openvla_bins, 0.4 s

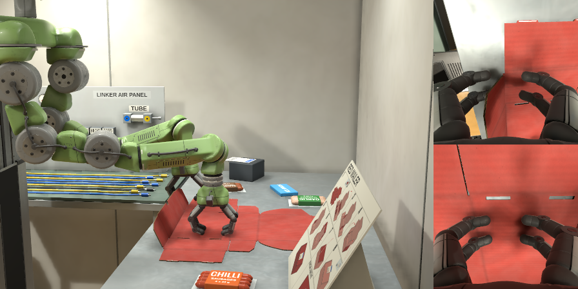R -9 263 1571, 2 98 17, -100 0 9, 47, tips 18 -31 131, 18 32 130, -18 32 130, -18 -31 131. L -98 193 1854, 10 98 15, 98 -7 -19, 46, tips 18 31 130, 18 -31 130, -18 -31 131, -18 31 131. Base. Camera 531, -1 -98 -17

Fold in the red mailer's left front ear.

128 128 128 128 128 128 101 127 127 127 128 128 128 128 128 128 128 128 128 159 117 114 125 182 139 94 128 128 128 128 127 128 128 128 128 128 128 128 128 128 128
